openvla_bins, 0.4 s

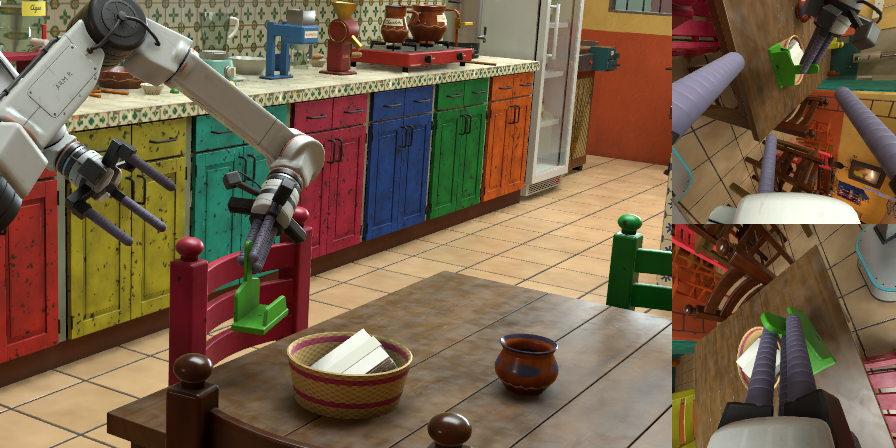R -137 59 1816, -27 73 -63, -95 -11 28, 14. L -310 -11 1889, 81 56 -17, 49 -80 -35, 116. Camera 1448, 5 -97 -23

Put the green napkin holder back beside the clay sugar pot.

168 102 106 129 101 121 18 128 128 128 128 128 128 254
